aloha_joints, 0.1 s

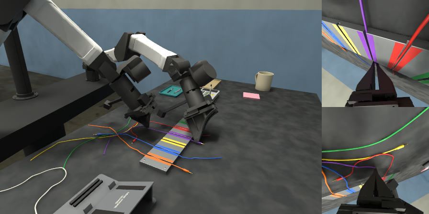R joints 36 37 100 7 98 50, 466 14 16, 55 24 -80, 17 91 38, 0. L joints 22 75 34 27 73 28, 645 -10 14, 51 -52 -69, 17 84 -51, 5. Camera 699 -571 361, -27 88 -40, 95 31 2
[0.382, 1.306, 0.591, 0.478, 1.276, 0.490, 0.07, 0.636, 0.648, 1.738, 0.130, 1.703, 0.879, 0.00]

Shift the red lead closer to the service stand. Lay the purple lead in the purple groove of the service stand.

[0.385, 1.303, 0.592, 0.469, 1.270, 0.492, 0.23, 0.637, 0.648, 1.737, 0.134, 1.700, 0.879, 0.16]
